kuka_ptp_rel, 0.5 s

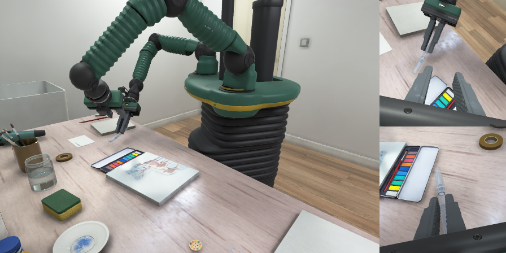R joints 49 77 52 116 -31 -1 117, 509 -36 61, 35 69 -64, 89 -45 -1, 12. L joints 19 50 6 85 39 77 42, 501 132 193, -20 -74 -64, -97 25 0, 36. Torso joints 633. Base. Camera 431 977 458, -22 -90 -36, -97 24 0

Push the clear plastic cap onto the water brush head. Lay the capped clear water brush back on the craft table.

R: PTP_REL {A1 -2.27, A2 4.71, A3 -2.66, A4 -3.91, A5 -0.34, A6 -2.46, A7 -1.84}
R: GRIP(0.1)
L: PTP_REL {A1 0.12, A2 -0.06, A3 -0.04, A4 -0.13, A5 -0.06, A6 0.23, A7 0.01}
